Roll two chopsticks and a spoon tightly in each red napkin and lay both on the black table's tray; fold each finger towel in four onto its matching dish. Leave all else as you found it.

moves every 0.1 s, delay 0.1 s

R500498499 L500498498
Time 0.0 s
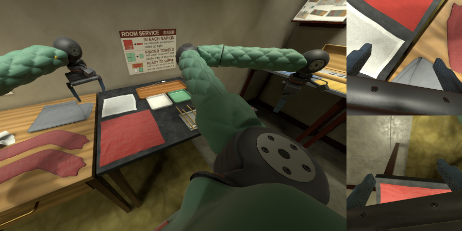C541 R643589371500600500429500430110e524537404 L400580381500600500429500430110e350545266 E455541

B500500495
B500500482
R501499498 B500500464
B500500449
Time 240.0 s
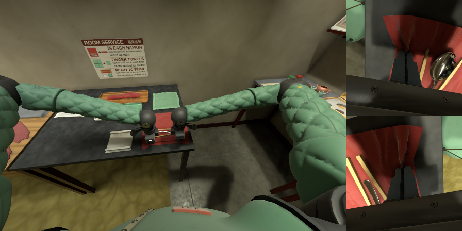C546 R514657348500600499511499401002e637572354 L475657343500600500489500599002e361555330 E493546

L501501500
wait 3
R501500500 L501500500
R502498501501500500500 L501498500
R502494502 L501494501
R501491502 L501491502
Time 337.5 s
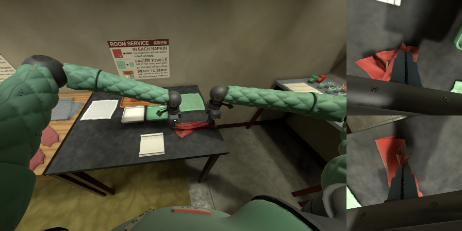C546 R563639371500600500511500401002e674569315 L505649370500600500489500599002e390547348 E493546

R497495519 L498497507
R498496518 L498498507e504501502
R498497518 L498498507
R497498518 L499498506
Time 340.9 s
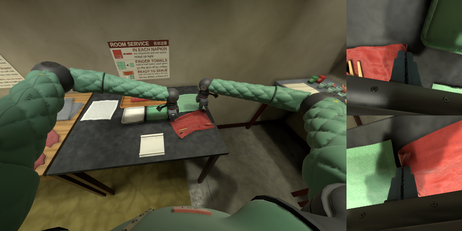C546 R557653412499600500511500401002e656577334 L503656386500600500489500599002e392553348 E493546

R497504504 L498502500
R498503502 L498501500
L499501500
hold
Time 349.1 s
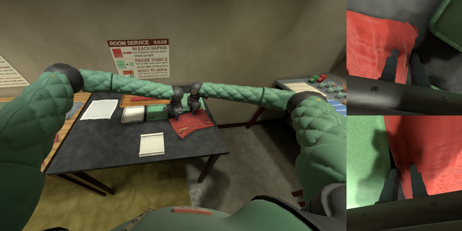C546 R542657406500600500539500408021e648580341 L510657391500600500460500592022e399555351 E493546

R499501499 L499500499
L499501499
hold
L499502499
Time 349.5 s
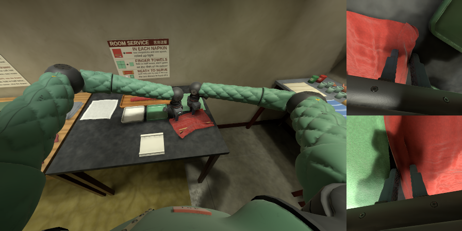C546 R541657407500600500539500408021e648580341 L510657391500600500460500592022e399556351 E493546

R500501498500500500494 L500502498500500500492
R500501497 L500501497
R500501497500500500490 L500501497500500500490
R500501497 L500501497
R501501497500500500497 L500501497500500500496
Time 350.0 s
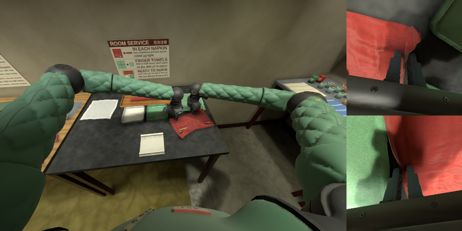C546 R542657406500600500539500408011e648580341 L510657391500600500460500592012e399556351 E493546

R501501496 L500500496
R501501496500500500497 L500500496500500500497
R501501496 L500501496
R501501496 L500501496
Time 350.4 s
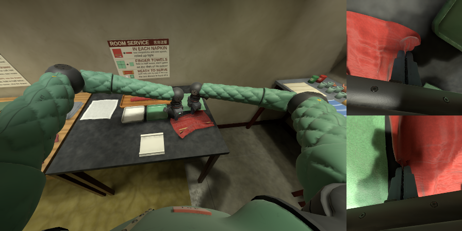C546 R542657406500600500539500408002e649580340 L510657390500600500460500592002e399556351 E493546

R501500496 L500501496
L500500496
R501501498
L499501497
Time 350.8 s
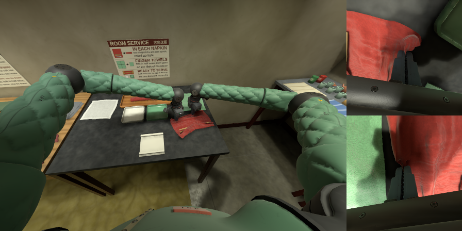C546 R542657405499600500539501408002e649580340 L511657390500600500461500592002e399556351 E493546

L499501498
hold
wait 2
R500498498 L500498497
R501495498500500499500 L500495497
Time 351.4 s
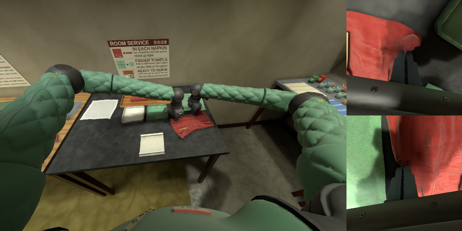C546 R542657405499600500539501408002e649580340 L511657389500600500461500592002e399556351 E493546

R501490497 L500490496
R501486495500500499500 L501485494
R503483490 L502483490
R504483487 L504484487
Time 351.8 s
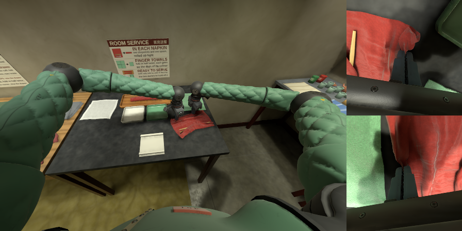C546 R543653403501600500539500408002e650579339 L511653387500600500460500592002e398554351 E493546

R505484486 L505485485
R505486485 L506487485
R506488484 L506488484e506496503
R506490483 L506490483
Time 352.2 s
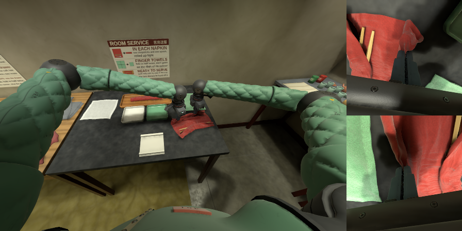C546 R545648397500600500539500408002e654576336 L514648382500600500461500592002e398552351 E493546

R507491482 L507491482
R507493481 L507493481
R507495481 L507494481
R507495481 L507495481
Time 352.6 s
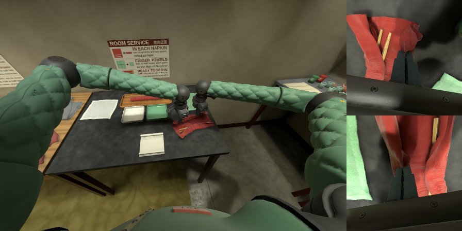C546 R548645390501600500539500408002e658575332 L517645375500600500460500592002e399549352 E493546

R507495481e507497493 L507496481
R507496481e507496493 L507496480
R507497481 L507497480
R507497480 L507498481e510502503
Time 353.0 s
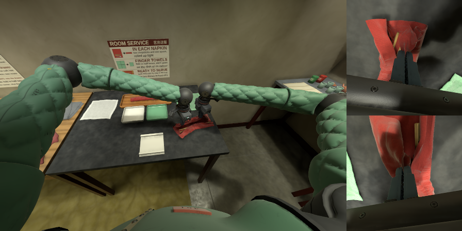C546 R552644383501600500539500408002e663573328 L520644368500600500460500592002e401549352 E493546

R507498480 L507499481e509502503
R507499481 L507499481e510502503
R507499481 L507500480
R507500480499500500500 L507500481
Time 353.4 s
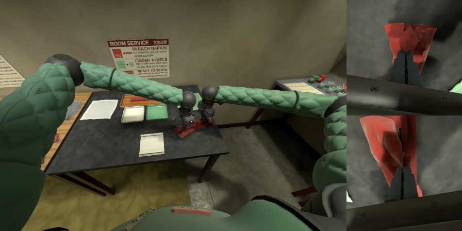C546 R554644375501600500539500408002e667572323 L523644360500600500460500592002e403548353 E493546

R508500480 L507500482
R507501481 L507501481
R507502481 L507503481
R507504481 L507504482
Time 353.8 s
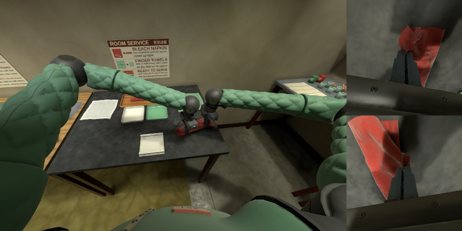C546 R558644368500600500539499408002e671572318 L526645353500600500460500592002e406549354 E493546

R507505481 L506505482
R507506482 L506506483
R506507483 L506508484
R505509484 L505509485e512507503
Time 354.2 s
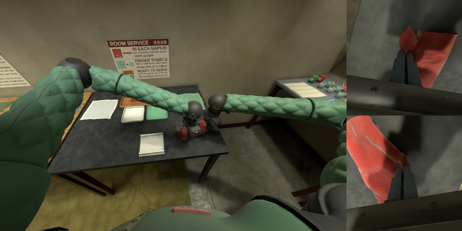C546 R561647361500600499539499408002e675572313 L529647346500600500460500592002e409552355 E493546

R504511487e503502495 L504510487e510508502
R503511490 L503511491
R502506494 L501507495
R501508494 L500508495
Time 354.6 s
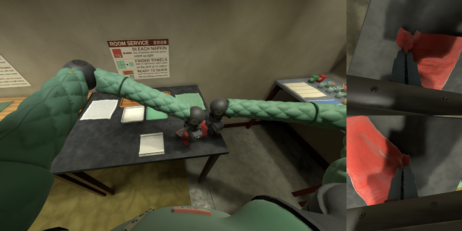C546 R563652356500600499539499408002e677573310 L531652342500600500461500592002e413554356 E493546

L500502497
hold
hold
hold
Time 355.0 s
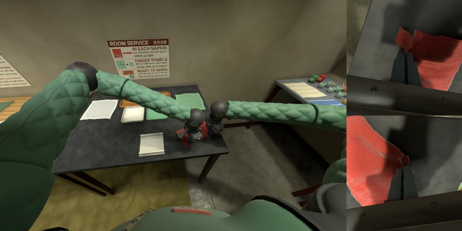C546 R563653355500600499539499408002e677573309 L531654341500600500460500592002e413556356 E493546

hold
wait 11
R500501497 L500501498
R500503496501500500500 L500503496
R501504495 L501504495
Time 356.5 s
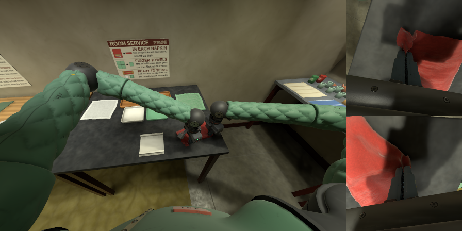C546 R563654355500600499539499408002e677573309 L531654341500600500460500592002e414556356 E493546

R501503496 L501503495
R500501497
hold
R499499499 L499499499
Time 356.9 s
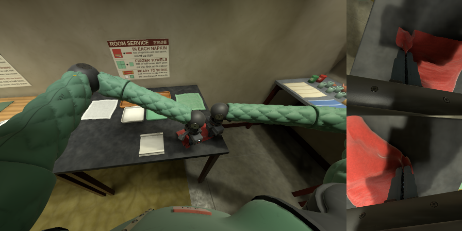C546 R564655354500600500539500408002e677574308 L532655340500600500461500592002e414557356 E493546

hold
hold
hold
R500498499500500500516 L500499499500500500516
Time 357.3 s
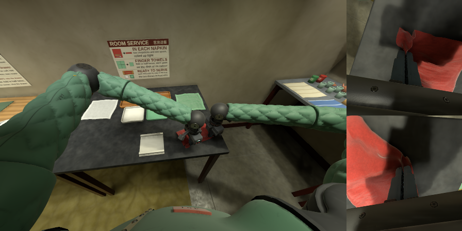C546 R564655354500600500539500408002e678574308 L532655340500600500460500592002e414557356 E493546

hold
hold
hold
hold
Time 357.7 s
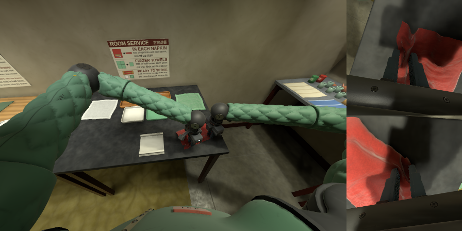C546 R564655354500600500539500408018e678574308 L532656340500600500460500592018e415557356 E493546

hold
R499495498 L499495498
R499491498500500500503 L499491498500500500503
R499485498 L499485498
R500481499501500500509 L499481499500500500511
R498479503 L498478503
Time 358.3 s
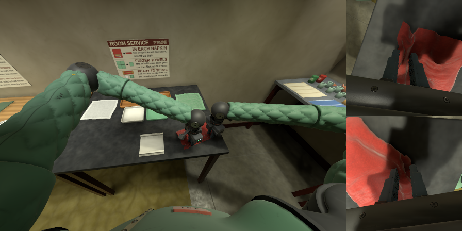C546 R564652354500600500539500408021e678573308 L532653340500600500460500592021e414556356 E493546

R496480508500500500510 L495479509501500500511e495487499
R493482515 L491483515
R492486519500500500511 L489487519500500500511
R491491520 L488490521
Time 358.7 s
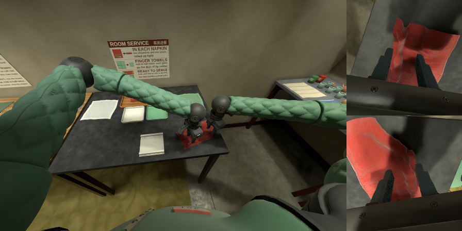C546 R563645357500600501539500408039e677571310 L530645343500600501461499592040e411550356 E493546

R491492521500500500505 L489491521500500500507
R491495522 L490496520
R491499522500500500503 L491499519500500500505e493501498
R491502520e487503517 L492502516e496501498
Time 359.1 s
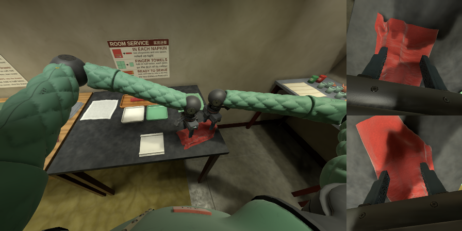C546 R559642366500600500539500408055e674572315 L526643352500600500461500592058e406549354 E493546

R492502517 L493502514500500500503
R493500514 L495501512
R495502508 L496503507
R497499504 L498499503501500500500
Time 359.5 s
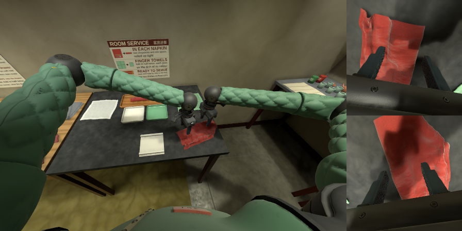C546 R556644374500600500539500408058e669572321 L523644359500600499461500592066e404548353 E493546

L499498500
hold
hold
R499508498500498500505 L501508499500498500504
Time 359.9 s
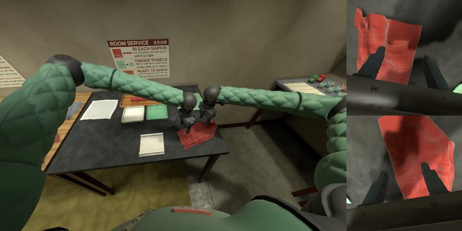C546 R556644375500600500539500408058e669572321 L523644360500600500461500592066e404548353 E493546

R498517498500496500500 L503517499500496500500
R498522498 L503522499
R498519499501498500500 L502519499
R499511499 L500512498
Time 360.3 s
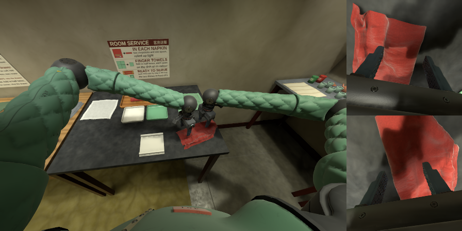C546 R556650375500600500543500409063e668575322 L524650360500600500457500590070e405552354 E493546

R499503498 L500504498
hold
hold
hold
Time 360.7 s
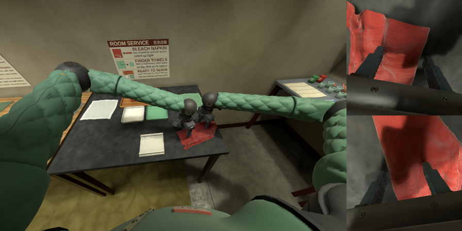C546 R555653375500600501543501410063e668576321 L524653359500600500457500590070e406555354 E493546

hold
R499500499 L499500500
R499502499 L499502499500500499500
R500504499499501499500 L499504499
R500504500 L499504499
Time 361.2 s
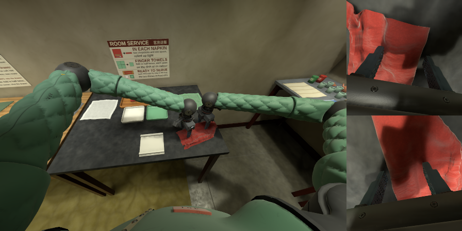C546 R555654375500600501543501410063e668577322 L524654360500600500457500590070e406555354 E493546

R499504500 L499505500e504504501
R499504500 L499505499500499500500
R499503499 L500503499
hold
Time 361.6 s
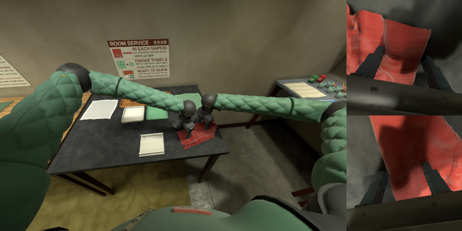C546 R555656375500600499543499409063e667578322 L524656360500600500457500590070e406556354 E493546

R499499499 L499499499
hold
hold
R500498498500500500497 L500499498500500500497
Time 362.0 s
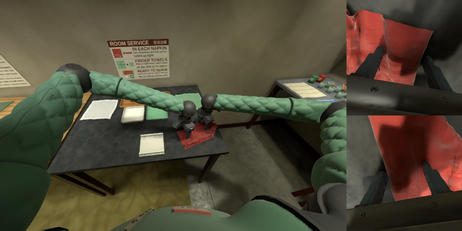C546 R555657375500600500543499409063e667578322 L524657360500600500457500590070e406557354 E493546

R500498497 L500499498500500500496
R501498496 L500498497
R501499496500500500497 L500498497500500500497
L500498497
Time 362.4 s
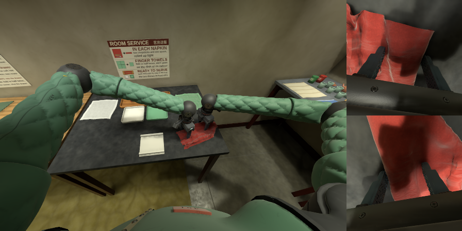C546 R556657374500600499543499410060e667578322 L524657359500600500457500590066e407557354 E493546

R500499497500500500497 L500499497500500500497
R500498496 L500499497
R501498496500500500497 L501499497500500499497
R501498496
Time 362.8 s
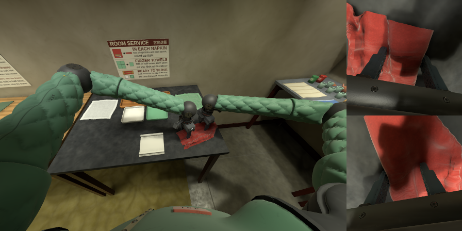C546 R556657373500600499542499409054e668578321 L525657358500600500457500590060e407557354 E493546

R500498496500500500497 L500499497500500500497
R500499497
R500499497500500500497 L500498497501500500497
R500499496 L500498497
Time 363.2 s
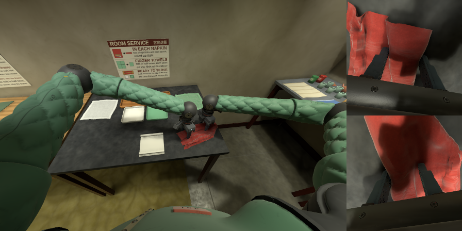C546 R557657372500600499542499409048e669578320 L525657358500600499457501590054e407557354 E493546

R500498496501500500497 L500499497500500500497
Re498497503 L500499498
R500498499500500499497 L500498499500500500497
hold
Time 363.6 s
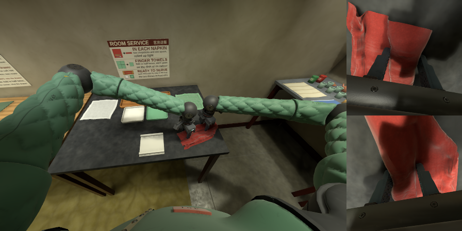C546 R557657371500600500542500409042e669577320 L525657357500600500457500590048e407557354 E493546

R499499499500500500497 L499499499500500500497
hold
R500498499500500500497
R500498499
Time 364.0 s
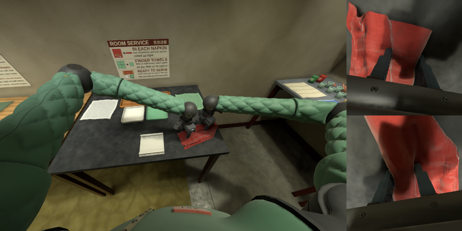C546 R557657371500600500542500409037e669576320 L525657357500600500457500590042e407557354 E493546

R499498499500500500497
hold
R499499499500500500497
L499498499500500500497
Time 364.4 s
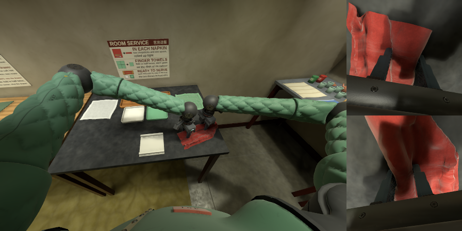C546 R557656371500600500542500409031e669576320 L525657357500600500457500590042e407557354 E493546

R499499499500500500497 L499498499500500500496
R499498499 L500499499500500500509
R499498499500500500497 L500499499500500500497
hold
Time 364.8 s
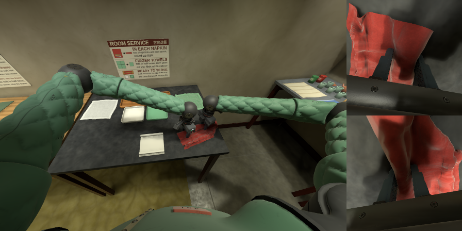C546 R557657371500600499542499409025e669576320 L525657357500600500457501590038e407557354 E493546

R500498499500500500497 L499498499501500500497
hold
hold
hold
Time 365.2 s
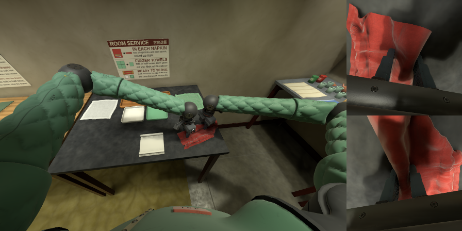C546 R557656371500600499542499409019e669576320 L525657357500600500457500590034e407557354 E493546

R499499499
hold
hold
hold
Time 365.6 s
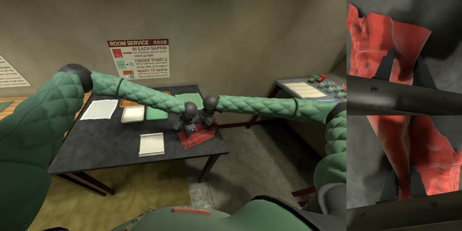C546 R557657372500600499542499409019e669576320 L525657357500600500457500590034e407557354 E493546

hold
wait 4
R499498498501500499497 L500499498500500499497
L500499497
R499499498500500500500 L500499497
